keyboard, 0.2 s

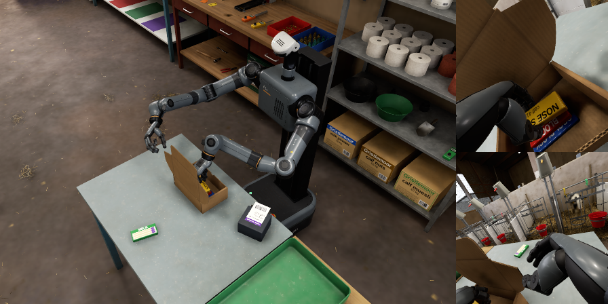R -335 1253 1316, 54 52 -66, -77 0 -63, 25, tips 17 26 124, 25 68 124, 6 68 125, -13 40 66. L -141 1375 1201, 11 99 -12, 79 -1 62, 36, tips 17 -22 123, 26 -74 125, 6 -75 124, -14 -43 57. Base. Camera 1450, 0 70 72, 100 0 0

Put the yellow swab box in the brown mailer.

L> f16 s1 x15 middle 0 -1 0
